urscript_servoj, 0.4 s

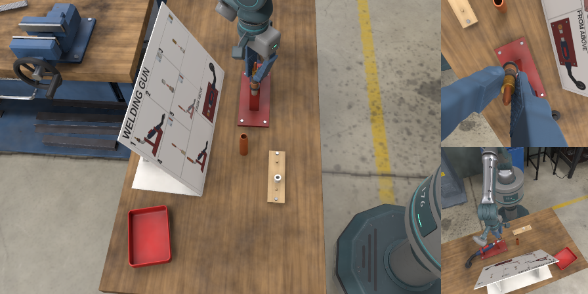R joints 16 37 74 0 68 109, 649 -173 209, -1 0 -100, 83 -56 0, 14. Torso joints 138. Base. Camera 568 440 928, 14 -47 -87, -98 -19 -6
servoj([0.2715, 0.6523, 1.2993, -0.0025, 1.1922, 1.8989])
rq_move(215)
set_torso([0.138])
set_base([0.000, 0.000, 0.0000])

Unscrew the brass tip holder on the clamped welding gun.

servoj([0.2667, 0.6472, 1.3065, 0.0096, 1.1860, 0.9437])
rq_move(223)
set_base([0.000, 0.000, -0.0001])
